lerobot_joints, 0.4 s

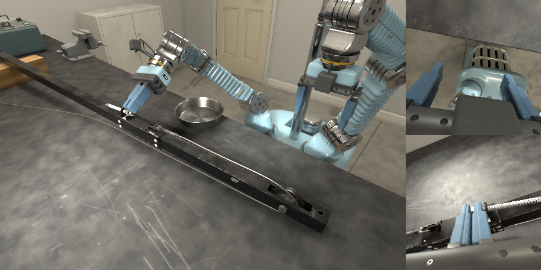R joints 25 37 78 67 -82 57 -140, 712 -169 963, 87 16 -46, 9 -98 -16, 6. L joints -25 12 0 60 -20 115 17, 425 202 953, 0 0 -100, 0 -100 0, 94. Torso joints 250. Camera 944 334 1253, -55 -58 -60, -70 71 -4
{"right_j1.pos": 24.9, "right_j2.pos": 37.5, "right_j3.pos": 77.6, "right_j4.pos": 67.2, "right_j5.pos": -81.9, "right_j6.pos": 56.8, "right_j7.pos": -140.1, "right_grip.pos": 7, "left_j1.pos": -25.0, "left_j2.pos": 12.2, "left_j3.pos": -0.2, "left_j4.pos": 60.1, "left_j5.pos": -20.1, "left_j6.pos": 114.9, "left_j7.pos": 17.4, "left_grip.pos": 100, "t1.pos": 250.0}

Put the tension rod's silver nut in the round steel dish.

{"right_j1.pos": 5.4, "right_j2.pos": 44.2, "right_j3.pos": 72.7, "right_j4.pos": 36.7, "right_j5.pos": -76.4, "right_j6.pos": 78.4, "right_j7.pos": -160.3, "right_grip.pos": 0, "left_j1.pos": -25.0, "left_j2.pos": 12.1, "left_j3.pos": -0.2, "left_j4.pos": 60.3, "left_j5.pos": -20.1, "left_j6.pos": 114.9, "left_j7.pos": 17.5, "left_grip.pos": 100, "t1.pos": 250.3}
